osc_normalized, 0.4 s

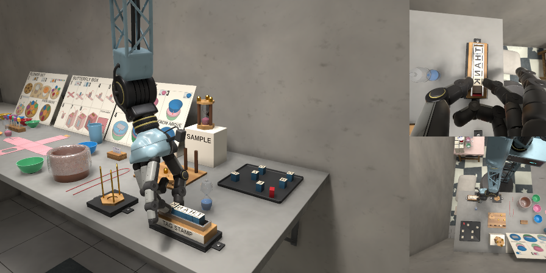R 488 -245 70, 1 -44 -90, -98 -16 6, 17, tips 0 -21 176, 30 91 178, 0 20 179, -30 -25 119. Base. Camera 88 -767 423, 67 69 -29, 71 -70 -1

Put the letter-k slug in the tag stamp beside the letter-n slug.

[0.010, -0.052, -0.008, 0.000, 0.000, 0.000, 0.97, 0.000, 0.000, 0.000, 0.000, 0.000, 0.000, 0.000, 0.000, 0.000, 0.000, 0.000, 0.000, 0.000, 0.000, 0.000]
